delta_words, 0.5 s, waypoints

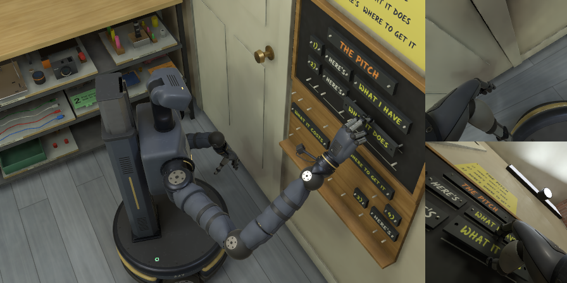R 389 1106 1053, 89 -2 45, -1 -100 -1, 38, tips 15 19 124, 24 72 125, 7 72 125, -10 43 56, -22 42 51. L -46 1874 1540, -29 94 -18, -79 -35 -51, 96, tips 15 12 123, 21 -106 124, 4 -106 125, -13 -107 122, -28 -104 102. Base. Camera 2207, -4 73 68, 100 6 0

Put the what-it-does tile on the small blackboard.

R right 9 away 4 tipaway 0 close 15t503531491i498484496m499485495r500499500l501499501 L right 0 B500500500
